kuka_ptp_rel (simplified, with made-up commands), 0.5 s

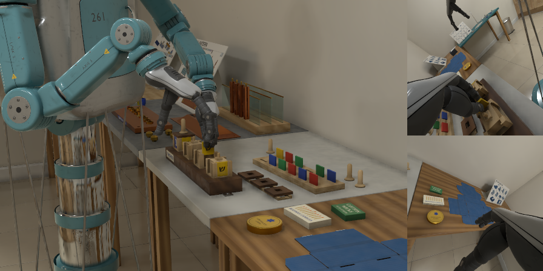R joints 9 8 -10 125 1 -93 12, 427 -201 242, 0 0 -100, 100 0 0, 96, tips 15 -12 123, 21 106 124, 4 106 125. L joints -11 58 -35 122 33 -34 2, 267 217 107, 2 -2 -100, -68 73 -3, 0, tips 16 -40 125, 22 -56 125, 4 -55 126. Torso joints 438. Base. Camera 1069 -1372 553, -44 87 -23, 89 45 -3

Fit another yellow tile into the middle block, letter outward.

L: PTP_REL {A1 0.47, A2 0.08, A3 -0.56, A4 -0.40, A5 0.52, A6 0.36, A7 -0.74}
L: GRIP(0.0)
L: SET_thumb({thumb_x 0.4, thumb_y 5.2, thumb_z 2.3})
L: SET_index({index_x -0.3, index_y -2.9, index_z 1.3})
L: SET_middle({middle_x -0.3, middle_y -1.8, middle_z 1.3})
